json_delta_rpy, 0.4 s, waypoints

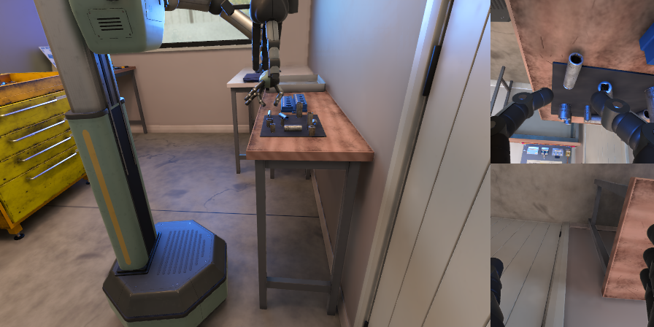R 436 -313 1063, 0 0 -100, 0 100 0, 126, tips 0 -75 145, 23 74 147, 0 74 147, -23 74 147. L 512 232 853, -7 -61 -79, 99 -10 -1, 34, tips 0 26 145, 23 -102 130, 0 -25 147, -23 -103 129. Base. Camera 354 -914 1128, 3 90 -44, 100 -5 -5

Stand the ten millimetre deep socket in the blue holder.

{"right": {"position": {"x": -0.2, "y": -0.1, "z": 0.1}, "rotation": {"roll": 0.1, "pitch": 0.0, "yaw": 0.0}}, "left": {"position": {"x": -0.1, "y": -0.1, "z": -10.5}, "rotation": {"roll": -2.4, "pitch": 0.3, "yaw": -4.7}, "thumb": {"thumb_x": 0.0, "thumb_y": 0.5, "thumb_z": 0.1}, "index": {"index_x": 0.0, "index_y": -0.5, "index_z": -0.5}, "middle": {"middle_x": 0.0, "middle_y": 0.0, "middle_z": 0.2}, "ring": {"ring_x": 0.0, "ring_y": -0.1, "ring_z": -0.1}}, "base": {"forward": -0.1, "left": 0.1, "turn_left": 0.0}}
